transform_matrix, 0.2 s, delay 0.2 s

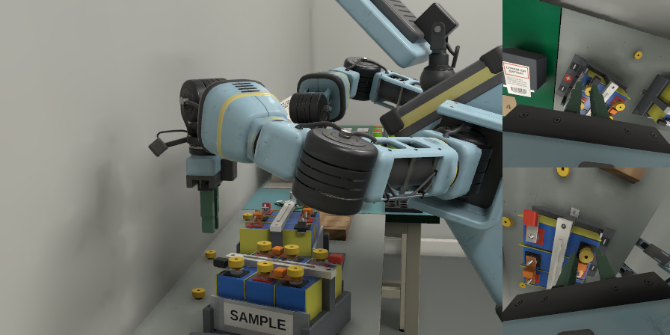R 424 -55 143, 0 0 -100, -75 -66 0, 33. L 456 404 203, 0 0 -100, 18 -98 0, 16. Base. Camera -34 1432 511, 37 -91 -18, -93 -37 -2
right matrix: 0.656 -0.755 -0.002 0.424 -0.755 -0.656 0.001 -0.055 -0.002 0.001 -1.000 0.143; gripper: 0.033
left matrix: 0.983 0.184 0.003 0.456 0.184 -0.983 -0.001 0.404 0.003 0.002 -1.000 0.203; gripper: 0.016
base: 0.000 0.000 0.000

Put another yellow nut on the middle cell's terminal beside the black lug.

right matrix: 0.727 -0.687 -0.002 0.431 -0.687 -0.727 0.002 -0.062 -0.003 0.000 -1.000 0.175; gripper: 0.042
